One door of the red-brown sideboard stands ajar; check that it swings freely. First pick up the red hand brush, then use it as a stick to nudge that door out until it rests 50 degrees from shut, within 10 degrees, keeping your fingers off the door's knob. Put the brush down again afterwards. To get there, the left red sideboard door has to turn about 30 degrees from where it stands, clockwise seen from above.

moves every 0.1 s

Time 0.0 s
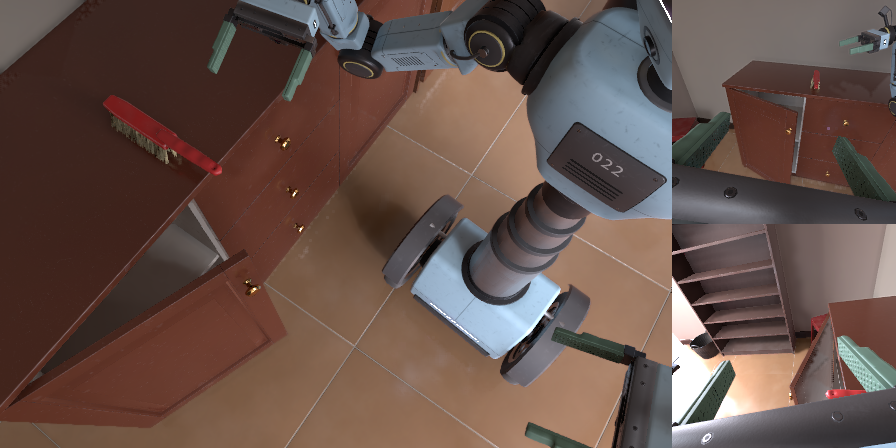C568 R466652365462529412408497539110e512705427 L555648261412526539544519588110e663681238

hold
R498501500500502500500
R495504499501504500495
R490508498502508499500
R484512497503513498497
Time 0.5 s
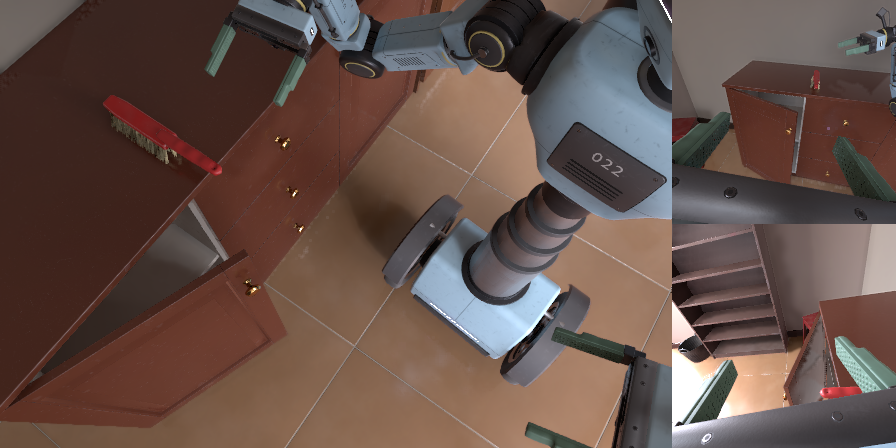C568 R462654364455531416412497547102e512706428 L555648261412526539544519588110e663681238

R481514497503516497500
R481515497503517497496
R481516498503518498500
R482516498503518498496
R484516498503518497500
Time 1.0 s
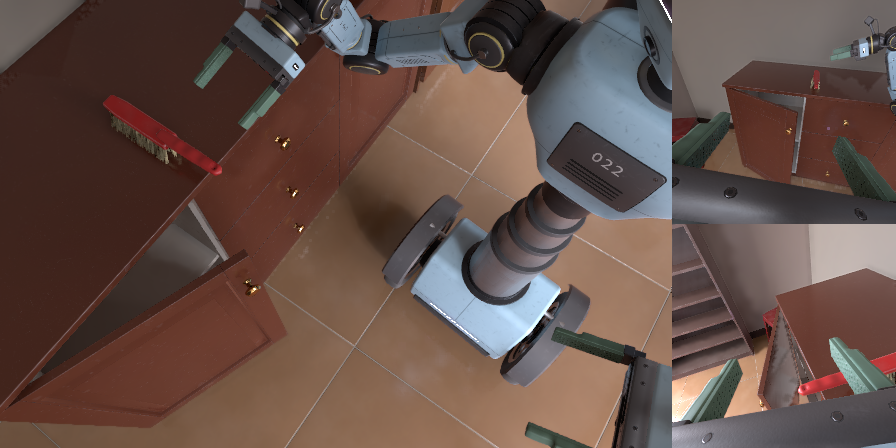C568 R452663363432538437431498572094e513706429 L555648261412525539544519588110e663681238

R485516498502518496496
R486516498502518496500
R487515498502517497497
R488516499502517497500
R489516499502518496496
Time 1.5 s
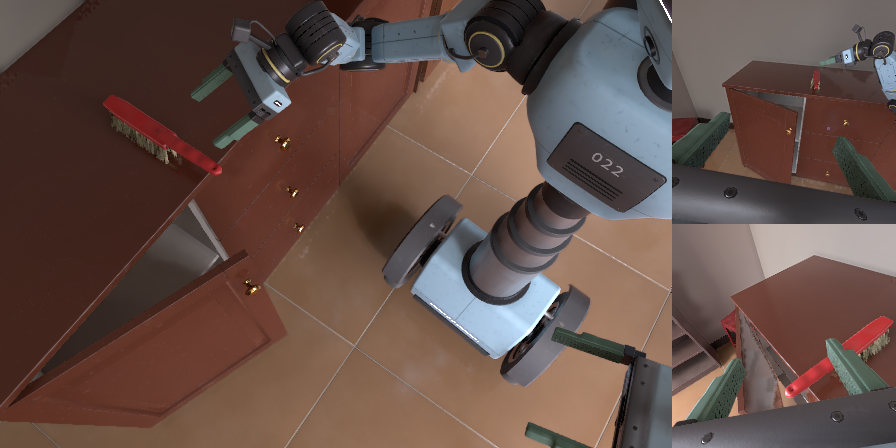C568 R445671362419545463458499591083e510704427 L555648261412525539544519588110e663681238

R490516498501518496500e487489495
R491516498501518496496e485483499
R493516499501518496500e483479500
R494515499500517496497e483478499
R495516498500517495500e481476496
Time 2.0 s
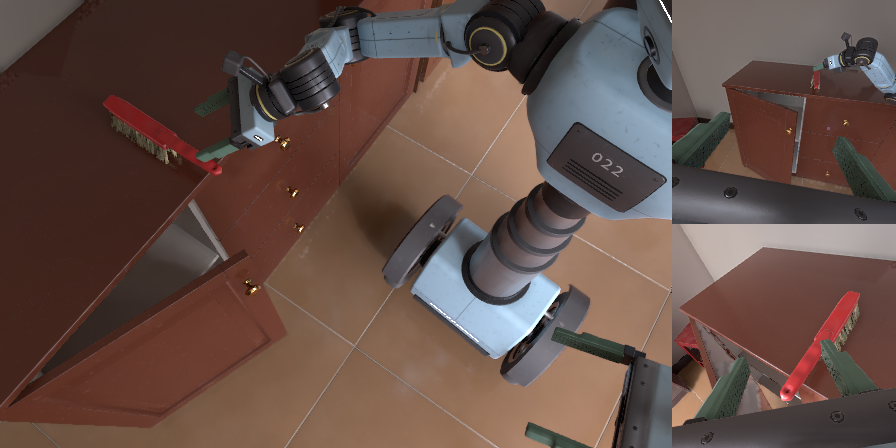C568 R441680361415552492490499599076e502695426 L555648261412526539544519588110e663681238

R496516498500518495496e480474494
R498515498499518496500e482476491
R499516498499517496496e484481487
R500517498499517495500e486488483
R501517497499517495497e486485482
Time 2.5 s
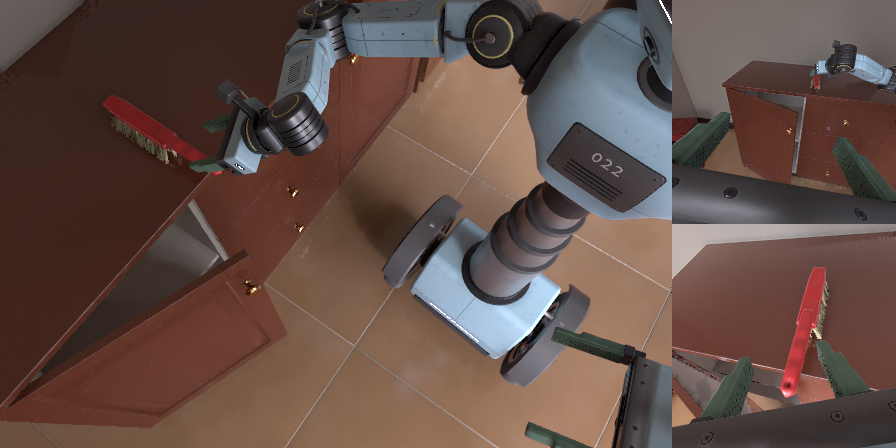C568 R440688360421558519523500597065e493684420 L555648261412526539544519588110e663681238

R502514495498515496500e485473487
R503511497499513497500e485463494
R503511500499512497500e487461494
R502510501499510498500e491470494
R501507500499507498500e494480493
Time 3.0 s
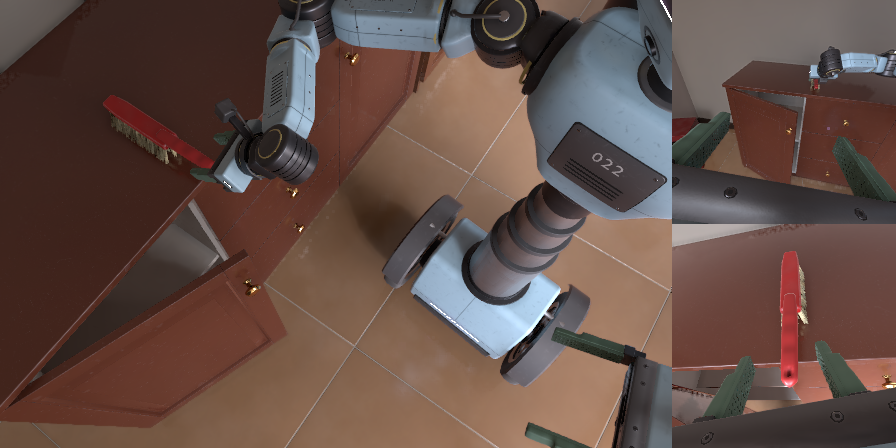C568 R441694359430562535545500589065e486668415 L555648261412525539544519588110e663681238

R501504499499504498500e497491496
Re499497498
R501501500500500500500
hold
R500501500500500500496
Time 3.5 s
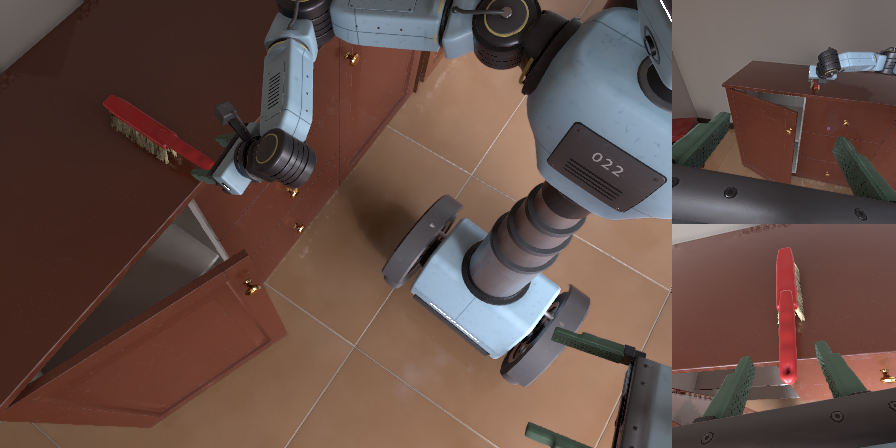C568 R441695359431563537547500588065e485665414 L555648261412525539544519588110e663681238

R498503501500501500500
R495506503501502501491
R490512506501504502500e500501500
R485517509501506502494e499499498
R484518511501506502500e499499497
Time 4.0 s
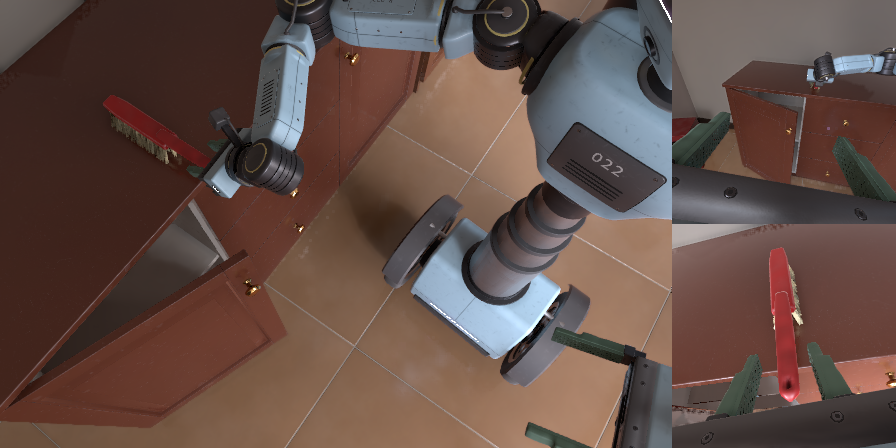C568 R436701362433561543553500585050e485666413 L555648261412526539544519588110e663681238

R485517511502505502496e500503498
R487514510501504502500
R489511508
R493507505
R496504503
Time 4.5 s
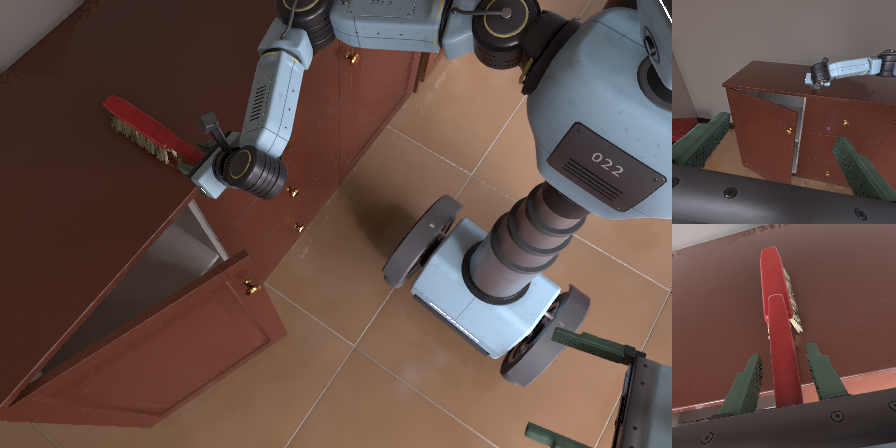C568 R430707366434559546557500582046e485667413 L555648261412525539544519588110e663681238

R498502501
hold
R500500500
R500500500500500500460
R500500500500500500460
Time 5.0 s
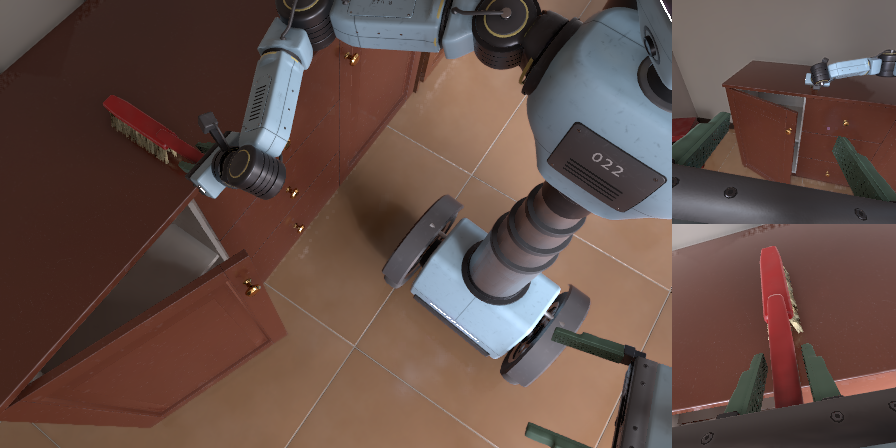C568 R430707367434559546557500582030e485667413 L555648261412525539544519588110e663681238

R500500500500500500462
hold
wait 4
R500496499
R502492498500498500500
R506487496500495500500
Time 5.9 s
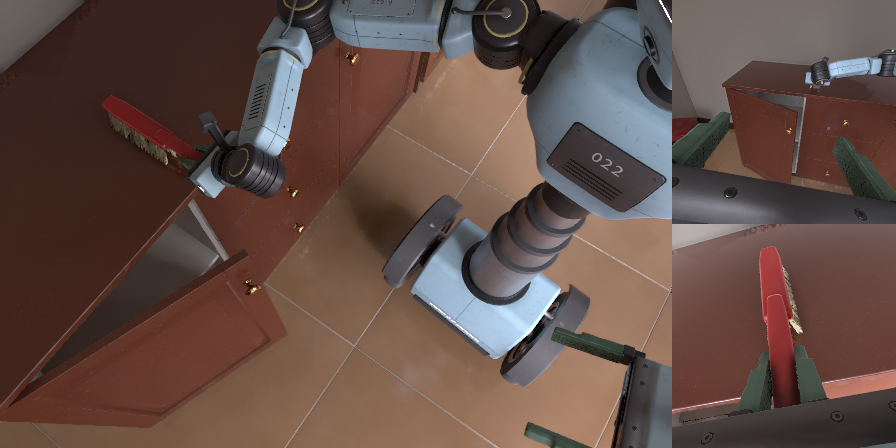C568 R430706366434560545556500583023e486666414 L555648261412526539544519588110e663681238

R511484493500491500500
R517483488500487500500
R521484485500484500500
R522485484500482499500
R523486483500482498500
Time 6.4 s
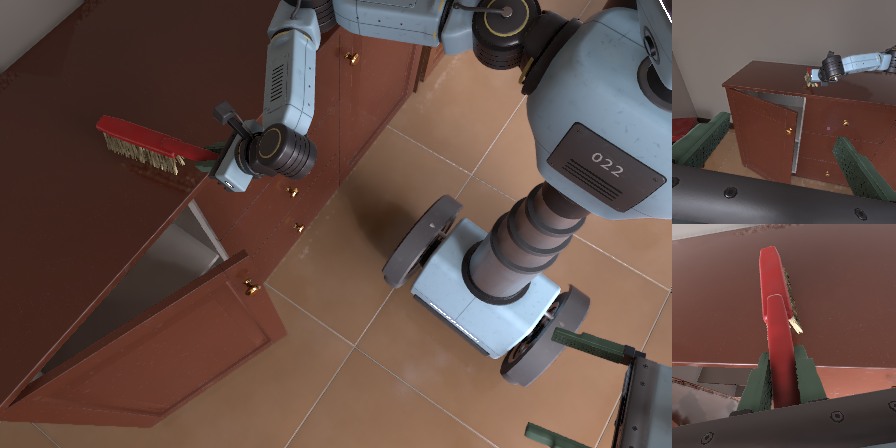C568 R440698360426561526533500594023e487663420 L555648261412525539544519588110e663681238

R523487483500482498500
R523488483500482498500
R524489484499482498500
R524490485500482498500
R524491485500482498500
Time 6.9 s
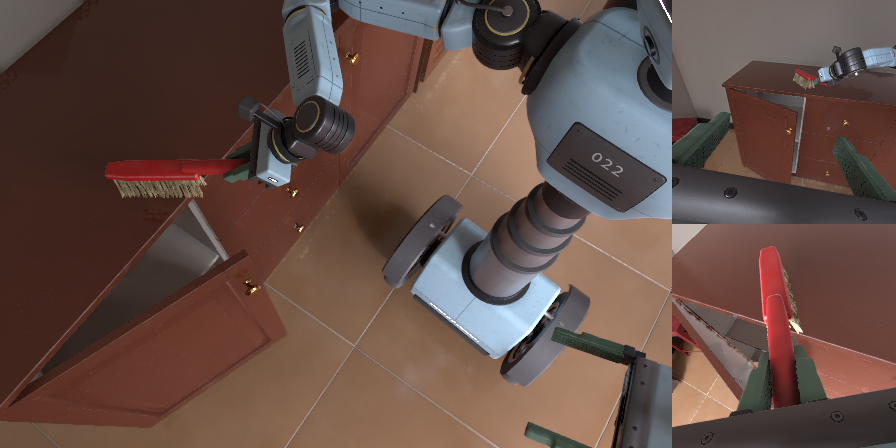C568 R453692351425566500499500600023e489659426 L555648262412525539544519588110e663681238

R524493485500482498500
R524496487500482497500
R523502490501483496500
R520513495502484494500
R518524501503486493500
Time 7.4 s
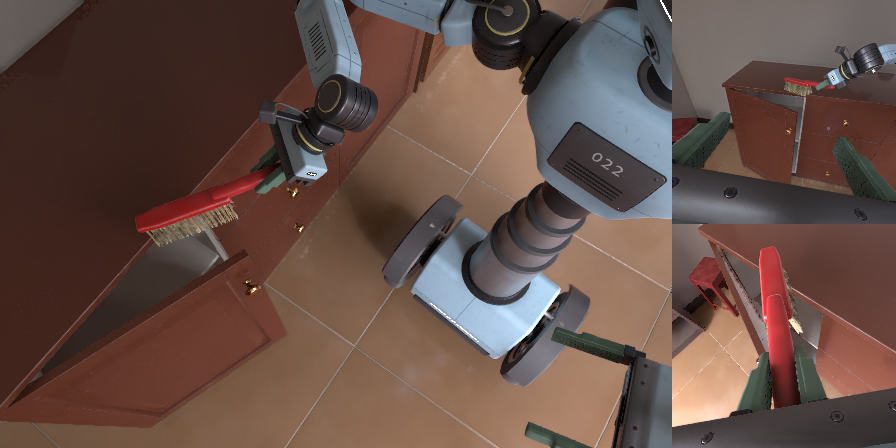C568 R465693345435572477467500594023e492656432 L555648261412525539544519588110e663681238

R514536508503490493500
R512544513503493494500
R512546513502496495500
R512543510502498496500
R509533506
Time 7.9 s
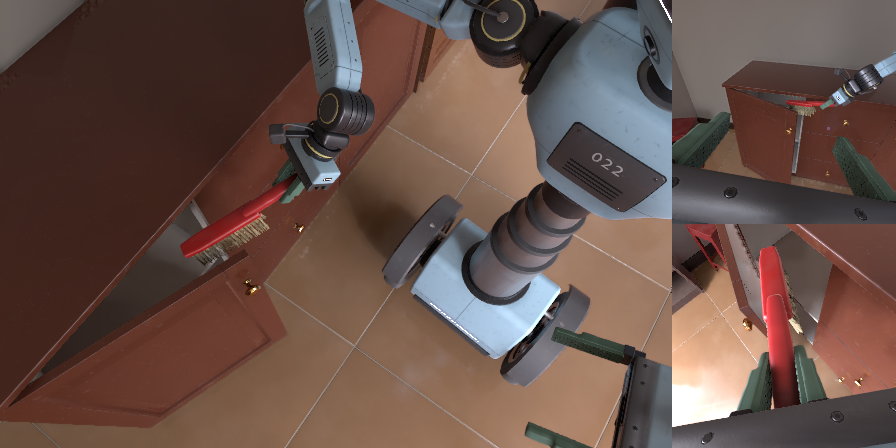C568 R472715351447580474455500589023e496656438 L555648262412526539544519588110e663681238

R506521503500500499500
R503510501
hold
hold
hold
hold
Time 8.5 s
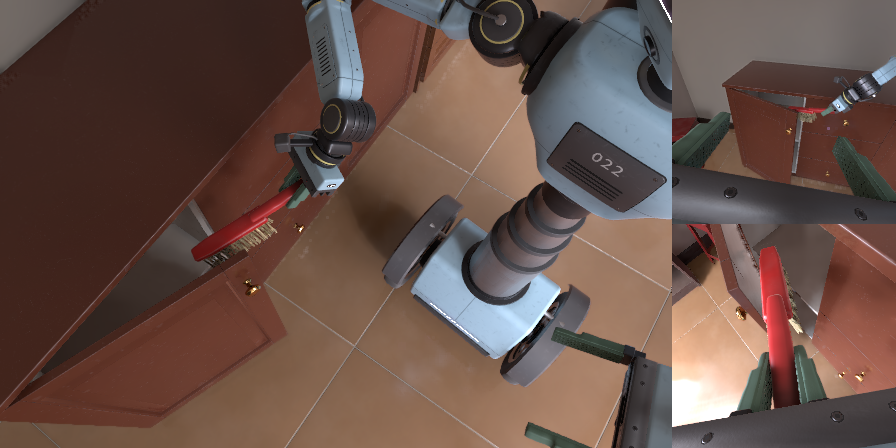C568 R474721351448581474455500589023e496657438 L555648261412525539544519588110e663681238

R502499497
R504499494
R507499489
R511499485
R514499481499500501500
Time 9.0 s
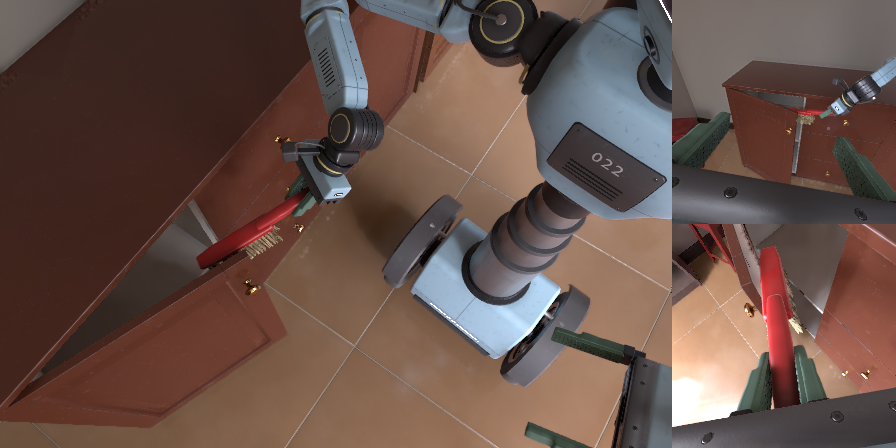C568 R477721346448581474455500590023e494660434 L555648261412526539544519588110e663681238

R515499479e489514476
R517499475499500501500e487514469
R519499472
R519500471499500500500
R518500470
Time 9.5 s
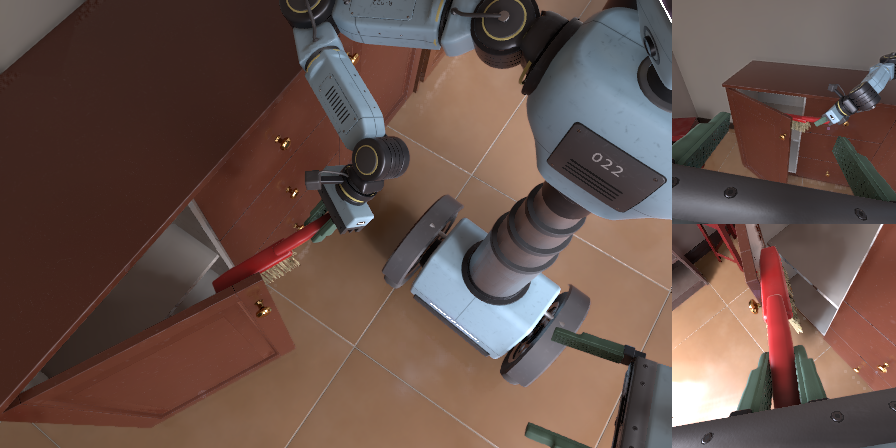C568 R487721333447581475457500590023e487669417 L555648261412526539544519588110e663681238

R517499469499501500500
R517499469499501501500
R515499471
R513499472499500500500
R512499472499500500500
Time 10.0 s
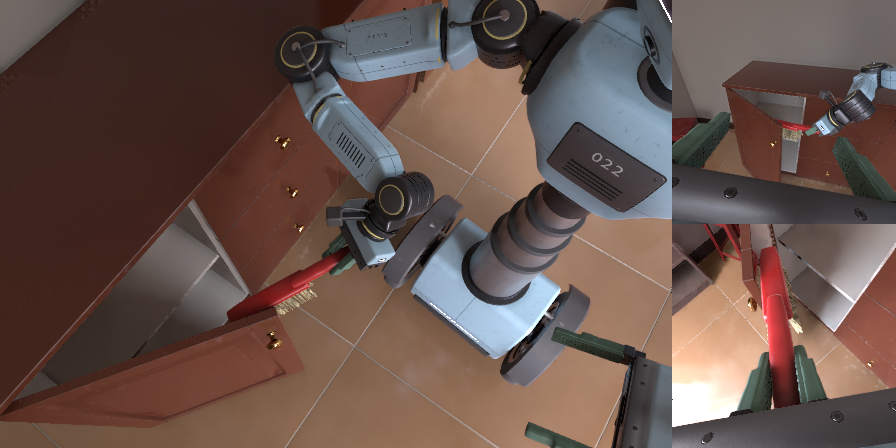C568 R495721317447581476459500591023e485677396 L555648261412526539544519588110e663681238

R511500472
R510500474499501501500e503503466
R509500475e502497468
R507499477e501491471
R507499478500500500500e501490473
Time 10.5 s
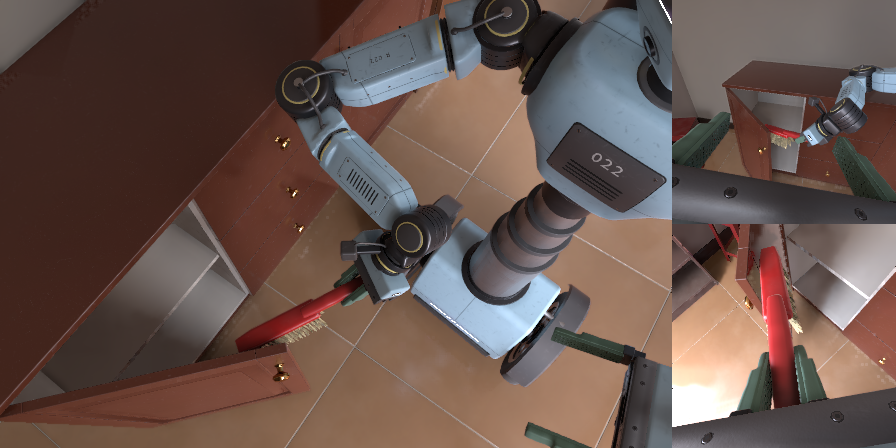C568 R500721304446581477461500592023e486678379 L555648261412526539544519588110e663681238

R506499480e502489475
R505499482499501501500e502488478
R504499485e502489481
R503499487e503493484
R502499490e502497490
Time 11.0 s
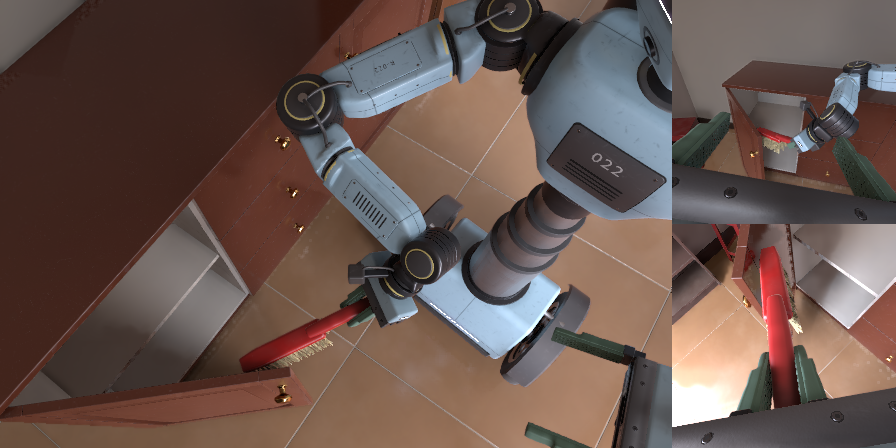C568 R502721295446581477462500592023e487673368 L555648261412526539544519588110e663681238

R501498493
R500500498500500501500
hold
R500499500
hold
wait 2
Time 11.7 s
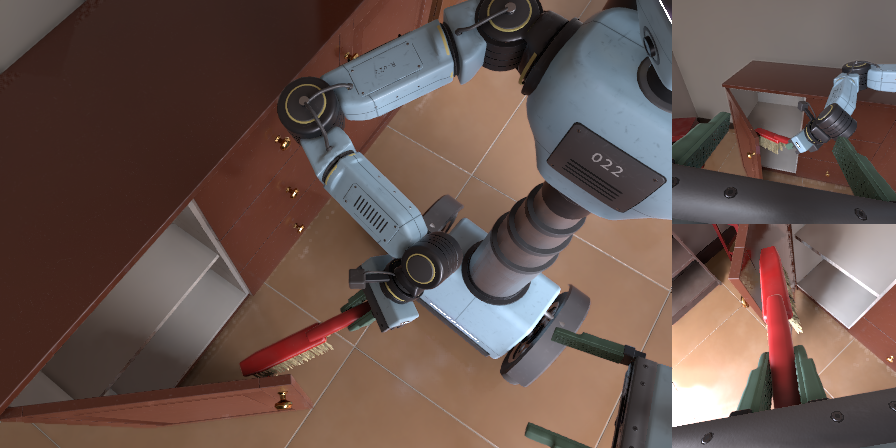C568 R502721294446581478462500592023e488673366 L555648261412525539544519588110e663681238

R495495505499503502500
R489490511499505504500e495488506
R480482520498509506500e492477511
R473476528498512508500e489468518
R468473533498514509500e490461520
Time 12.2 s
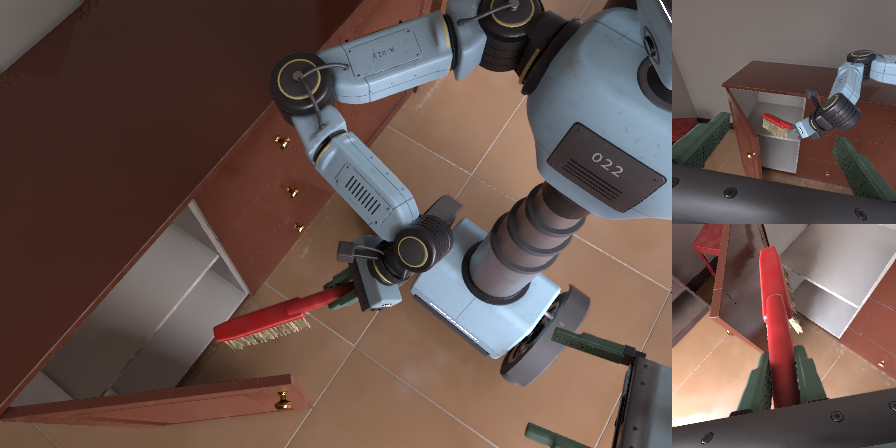C568 R493713304436575484476500597023e485664371 L555648261412525539544519588110e663681238

R466472535498514509500e492462523
R466473536499515509500e495465523 Le500500500
R465475537500515509500e497471524
R464478537500515509500e498474526
R463484538500515508500e499483528
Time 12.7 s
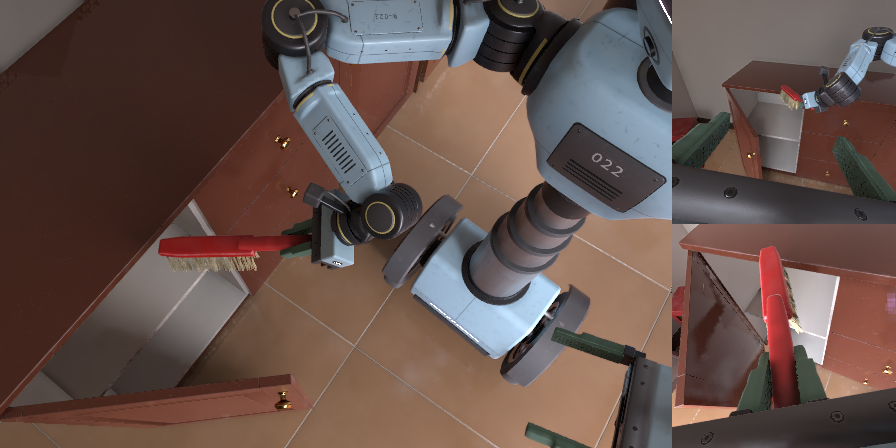C568 R474700323424564503504500600023e482647384 L555648261412525539544519588110e663681238

R462489539500515506500e500493529
R462494539501515505500
R462498539501515504500
R462501539501514503500
R462503539501514502500
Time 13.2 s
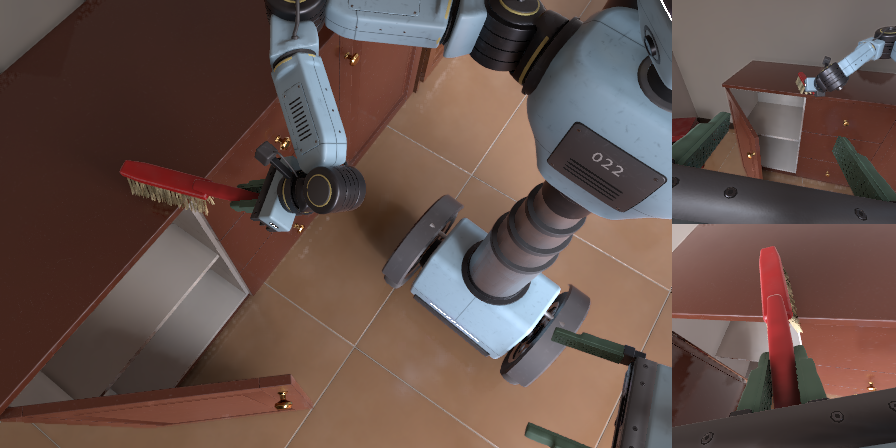C568 R455698342423560522528501596023e482647400 L555648261412525539544519588110e663681238

R463504539501514502500
R463505538501514502500e503503516
R464507537500514502500e503501514
R468508534500512501500
R474509528501510501500
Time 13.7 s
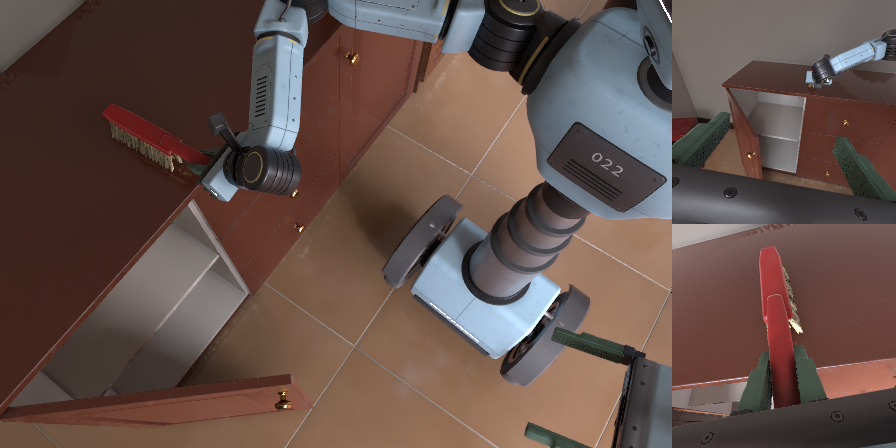C568 R434703363432560542553500585023e484649410 L555648261412526539544519588110e663681238

R483509517501507501500
R492510508
R497508502
R499505501
hold
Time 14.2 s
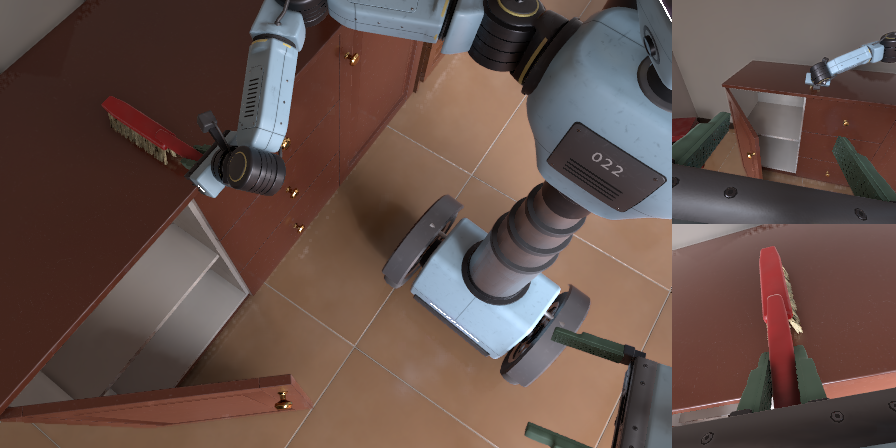C568 R430707367433559546557500582023e484651410 L555648262412526539544519588110e663681238

hold
R501500499
hold
hold
hold
R500500500500501500532
